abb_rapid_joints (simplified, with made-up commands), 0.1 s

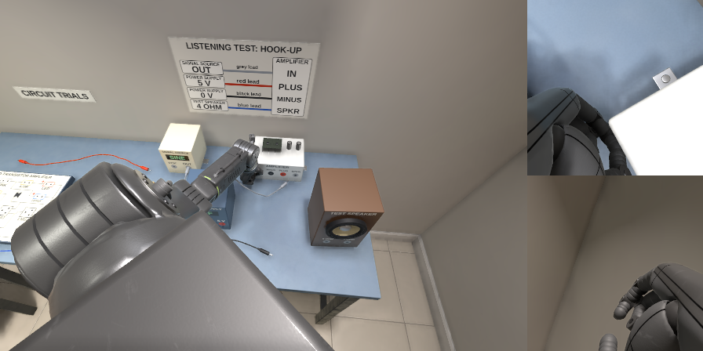R joints -24 68 15 137 20 -40 75, 476 -293 1223, 55 31 -78, 84 -21 50, 8, tips 15 24 91, 15 55 92, 6 36 62, -8 34 55, -18 33 50. L joints 13 28 4 56 24 -62 123, 482 473 838, 61 -29 -74, 51 -57 64, 0, tips 15 -33 90, 16 -42 90, 6 -38 52, -8 -36 46, -18 -36 42. Torso joints 928. Base. Head 46 53. Camera 104 53 1590, 42 43 -80, 72 -69 0
T_ROB_R: MoveAbsJ [-23.6,67.7,15.0,137.3,20.2,-40.5,74.9], v10, fine, tool0;
T_ROB_R: g_MoveTo 8.5;
T_ROB_R: Set_thumb [14.8,24.5,90.5];
T_ROB_R: Set_index [14.5,54.7,91.6];
T_ROB_R: Set_middle [5.6,36.4,62.1];
T_ROB_R: Set_ring [-8.1,34.3,55.2];
T_ROB_R: Set_little [-17.8,32.8,50.0];
T_ROB_L: MoveAbsJ [13.4,28.2,3.6,55.5,24.4,-62.1,123.2], v10, fine, tool0;
T_ROB_L: g_MoveTo 0.0;
T_ROB_L: Set_thumb [15.0,-33.4,89.6];
T_ROB_L: Set_index [16.3,-41.5,90.3];
T_ROB_L: Set_middle [5.8,-37.5,52.3];
T_ROB_L: Set_ring [-8.2,-36.3,46.4];
T_ROB_L: Set_little [-18.4,-35.8,41.9];
Set_torso [928.4];
Set_base [0.0,0.0,0.0];
Set_head [46.1,53.0];

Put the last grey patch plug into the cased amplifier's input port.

T_ROB_R: MoveAbsJ [-23.7,67.6,15.1,137.3,20.2,-40.5,74.9], v10, fine, tool0;
T_ROB_R: Set_thumb [14.4,24.0,90.8];
T_ROB_R: Set_index [14.4,54.5,91.6];
T_ROB_R: Set_middle [5.6,36.4,62.0];
T_ROB_R: Set_ring [-8.1,34.3,55.3];
T_ROB_R: Set_little [-17.4,32.9,49.2];
T_ROB_L: MoveAbsJ [9.8,28.0,3.9,61.3,23.4,-63.9,125.3], v300, fine, tool0;
T_ROB_L: g_MoveTo 12.7;
T_ROB_L: Set_thumb [14.0,-19.4,91.6];
T_ROB_L: Set_index [14.3,-59.5,92.3];
T_ROB_L: Set_middle [5.8,-36.5,58.4];
T_ROB_L: Set_ring [-8.2,-35.3,52.4];
T_ROB_L: Set_little [-17.4,-32.8,49.0];
Set_base [0.0,-0.1,0.0];
